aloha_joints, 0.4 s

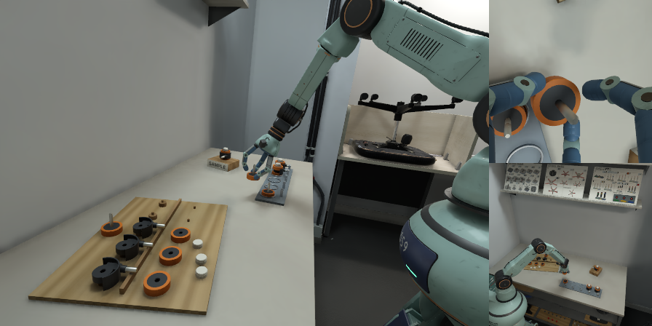R joints 39 48 94 57 34 -49, 516 -300 109, 43 18 -88, 73 -64 23, 44, tips 0 -35 146, 18 11 143, -28 18 147. Torso joints 307. Base. Camera 341 527 391, 23 -93 -29, -96 -26 9
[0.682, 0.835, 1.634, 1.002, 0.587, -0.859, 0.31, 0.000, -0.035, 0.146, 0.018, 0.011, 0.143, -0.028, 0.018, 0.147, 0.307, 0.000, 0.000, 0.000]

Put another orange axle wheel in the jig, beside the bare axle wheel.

[0.840, 0.925, 1.487, 0.892, 0.694, -0.865, 0.20, 0.000, -0.025, 0.143, 0.018, 0.010, 0.142, -0.019, 0.005, 0.143, 0.307, 0.000, 0.000, 0.000]
